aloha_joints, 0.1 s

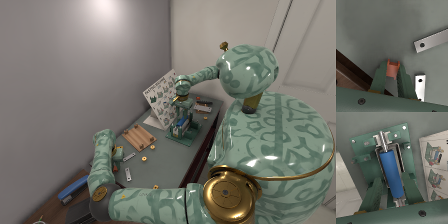R joints 100 59 -89 126 -126 110 -56, 414 -241 932, 0 0 -100, 100 -5 0, 37. L joints 85 24 -84 70 108 -102 19, 597 160 816, 1 1 -100, -85 -53 -1, 19. Torso joints 260. Base. Camera 125 425 1514, 40 -69 -61, -88 -48 -3
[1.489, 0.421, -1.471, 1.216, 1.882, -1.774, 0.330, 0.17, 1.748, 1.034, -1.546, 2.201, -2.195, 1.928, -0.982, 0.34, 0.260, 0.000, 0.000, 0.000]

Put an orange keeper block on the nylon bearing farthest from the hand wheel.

[1.535, 0.426, -1.479, 1.269, 1.938, -1.822, 0.437, 0.11, 1.779, 1.130, -1.541, 2.181, -2.177, 1.955, -1.034, 0.38, 0.260, 0.000, 0.000, 0.000]
